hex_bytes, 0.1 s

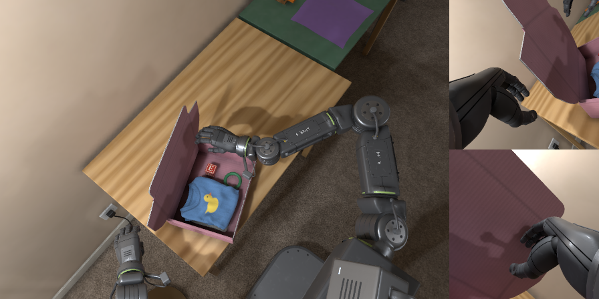R -97 900 403, -68 70 20, -66 -71 25, 40, tips 12 14 104, 17 66 105, 3 66 105, -11 66 102, -24 68 92. L -277 910 129, -12 92 38, 28 40 -87, 27, tips 13 -20 104, 18 -59 105, 3 -59 105, -11 -60 102, -23 -60 92. Base. Camera 1116, -4 92 40, 100 4 0

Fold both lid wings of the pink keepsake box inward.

7A37F47F07F885588E82B8017D980080080080080080080080080080080080080080180D7F982B830755ABA800800800800800800800800800800800800800800800800800800
